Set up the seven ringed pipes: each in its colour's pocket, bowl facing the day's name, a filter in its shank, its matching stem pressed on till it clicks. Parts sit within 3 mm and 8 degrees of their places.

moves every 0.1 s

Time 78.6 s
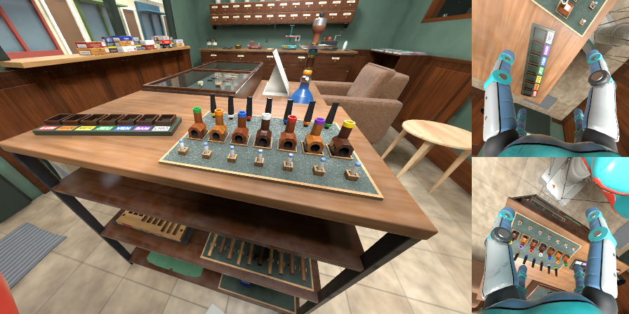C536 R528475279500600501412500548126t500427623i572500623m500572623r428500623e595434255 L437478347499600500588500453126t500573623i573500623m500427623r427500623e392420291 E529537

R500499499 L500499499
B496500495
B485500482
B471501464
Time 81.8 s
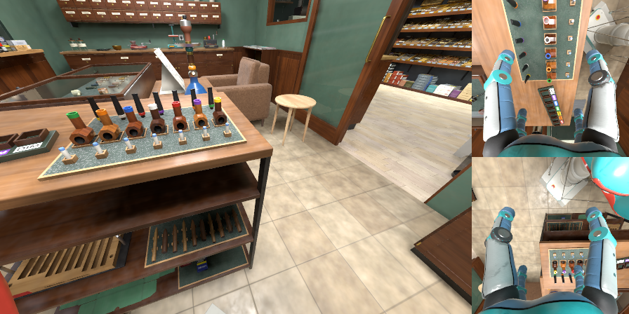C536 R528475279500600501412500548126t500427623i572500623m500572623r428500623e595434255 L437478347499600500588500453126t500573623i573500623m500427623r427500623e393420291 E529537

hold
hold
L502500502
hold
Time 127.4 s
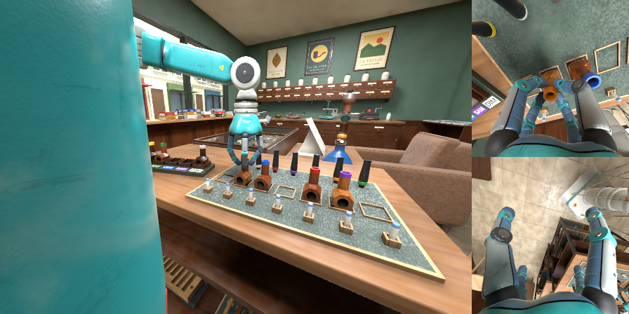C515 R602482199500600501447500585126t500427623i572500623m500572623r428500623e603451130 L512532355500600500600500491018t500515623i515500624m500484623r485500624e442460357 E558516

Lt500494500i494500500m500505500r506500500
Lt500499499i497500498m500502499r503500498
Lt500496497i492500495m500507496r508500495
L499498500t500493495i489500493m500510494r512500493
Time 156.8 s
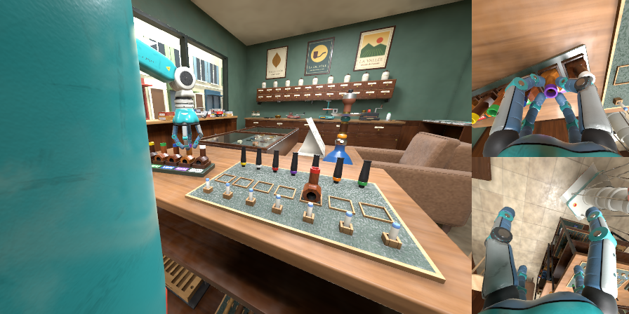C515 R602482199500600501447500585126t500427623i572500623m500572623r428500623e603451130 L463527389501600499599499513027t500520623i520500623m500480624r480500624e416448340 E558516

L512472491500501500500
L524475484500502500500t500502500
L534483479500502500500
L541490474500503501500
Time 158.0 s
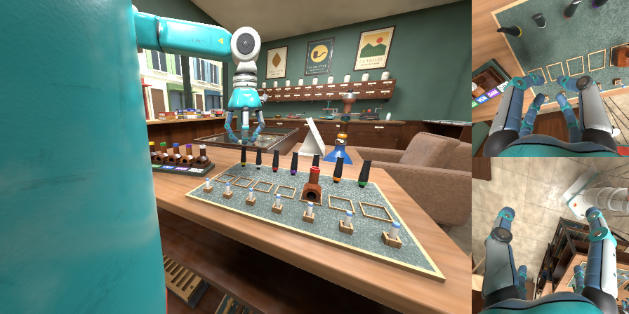C515 R602482199500600501447500585126t500427623i572500623m500572623r428500623e603451130 L514517358500600500600500501031t500522623i522500623m500478623r478500624e440453354 E558516

L543498472
L544498472500503500500
L545498472500504500500
L544499472500503500500e549504503
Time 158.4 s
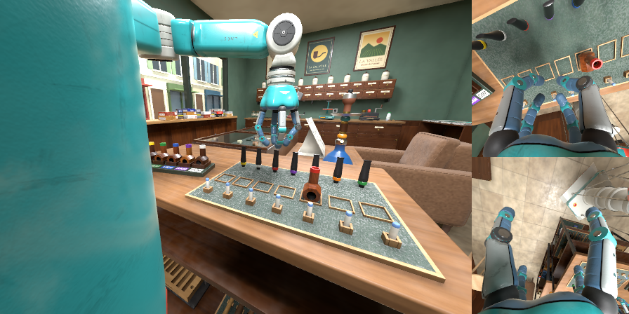C515 R602482199500600501447500585126t500427623i572500623m500572623r428500623e603451130 L533517346500600500600500495031t500522623i522500623m500478623r478500624e459457359 E558516

L543500472500503500500e550503499
L541502473500503500500e547503496
L533505479e538505495
L522506486500502499500e525506496
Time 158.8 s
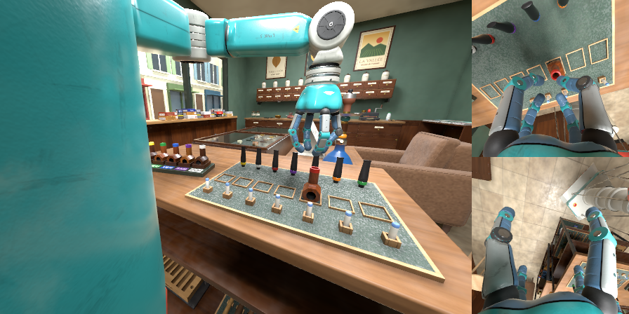C515 R602482199500600501447500585126t500427623i572500623m500572623r428500623e602451130 L549519336499600500600501492031t500522623i522500623m500478623r478500624e479458358 E558516

L509504493
hold
hold
L500506500
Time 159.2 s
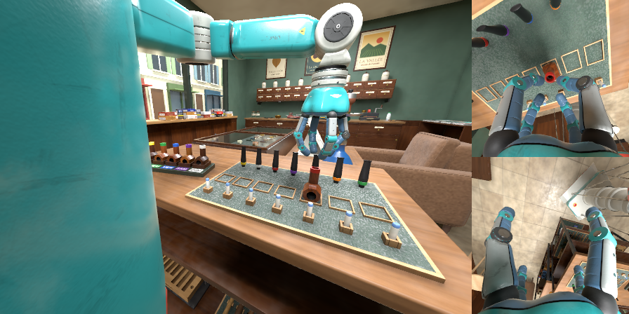C515 R602482199500600501447500585126t500427623i572500623m500572623r428500623e603451130 L551520335500600500600500491031t500522623i522500623m500478623r478500624e482459357 E558516

L500515500
L499522500
L499523500
L499518500
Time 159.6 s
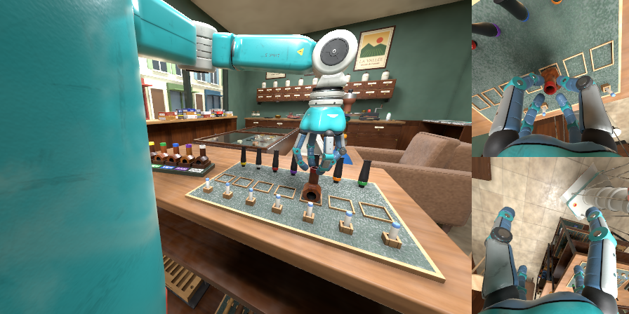C515 R602482199500600501447500585126t500427623i572500623m500572623r428500623e603451130 L551530335500600500600500491031t500522623i522500623m500478623r478500624e483463358 E558516

L499513500
hold
L499501499
hold
Lt500495500i494500500m500504500r506500500
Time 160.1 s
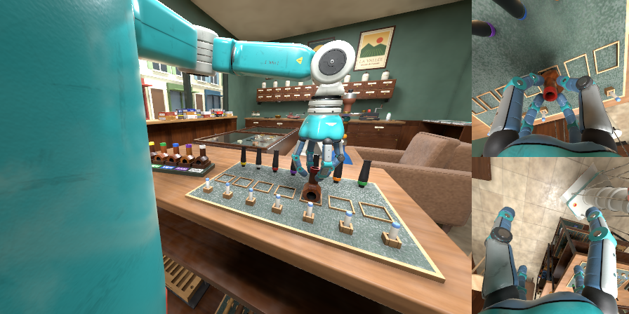C515 R602482199500600501447500585126t500427623i572500623m500572623r428500623e603451130 L551532335500600500600500491031t500522623i522500623m500478623r478500624e483465358 E558516

hold
Lt500495500i494500500m500505500r506500500
Lt500495500i494500499m500505500r506500499
Lt500495500i494500499m500505500r506500499
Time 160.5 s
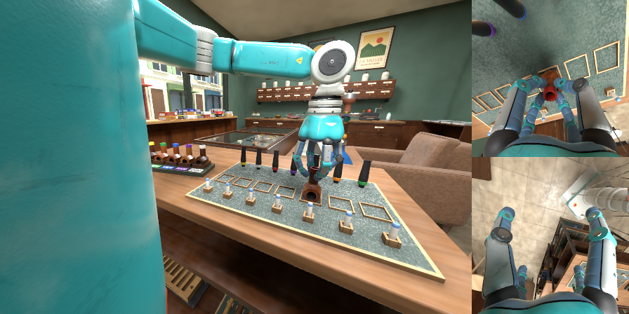C515 R602482199500600501447500585126t500427623i572500623m500572623r428500623e603451130 L551532335500600500600500491020t500516623i516500623m500482623r484500624e483465358 E558516

Lt500495500i494500500m500505500r506500500
Lt500499500i499500500m500505500r501500500
Lt500497499i496500498m500503499r505500498
Lt500494496i490500494m500508495r510500494
Lt500492495i488500493m500510494r512500493
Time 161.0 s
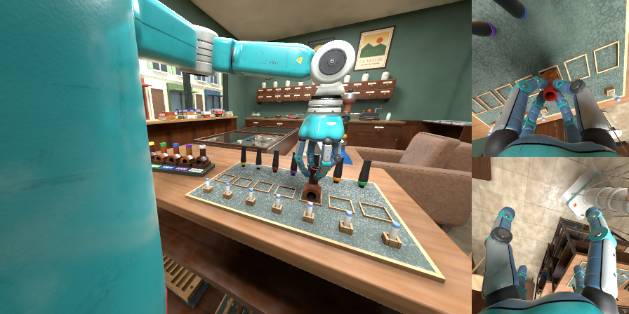C515 R602482199500600501447500585126t500427623i572500623m500572623r428500623e603451130 L551532335500600500600500491015t500514624i514500624m500485623r486500624e483465358 E558516

L500495500i489500494
L500487500t500493497
L493479503m500509496r511500495
L480473508500499500500
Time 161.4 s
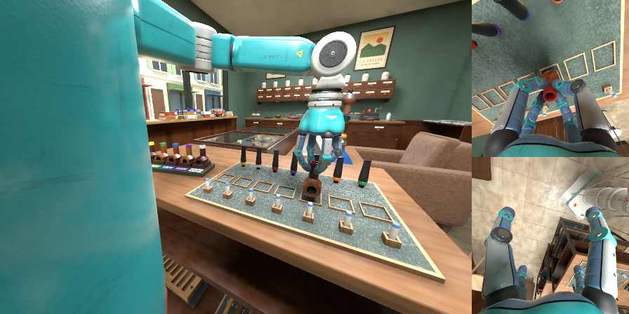C515 R602482199500600501447500585126t500427623i572500623m500572623r428500623e602451130 L550528336500600500600500491014t500513623i514500623m500486623r487500623e481463358 E558516

L467473514500498500500
L457478519500498500500
L452484522500498500500
L450488522
